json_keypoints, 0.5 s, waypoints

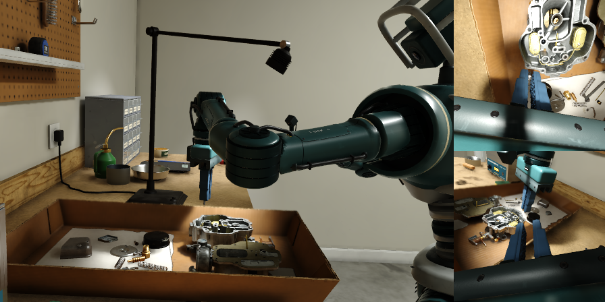R 408 193 183, 6 98 -21, 91 3 42, 12. L 415 369 118, 0 0 -100, -50 87 1, 6. Camera -231 1007 368, 67 -73 -16, -73 -68 6
{"right": {"points": [400.0, 76.4, 208.0, 392.9, 192.9, 175.9, 422.2, 194.0, 189.6]}, "left": {"points": [415.3, 368.7, 238.4, 408.2, 380.7, 118.5, 421.2, 357.9, 118.4]}}

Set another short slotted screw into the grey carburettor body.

{"right": {"points": [399.9, 76.4, 207.7, 392.7, 193.0, 175.6, 422.0, 194.0, 189.3]}, "left": {"points": [416.0, 370.5, 222.9, 403.9, 372.7, 102.9, 427.9, 369.5, 102.8]}}
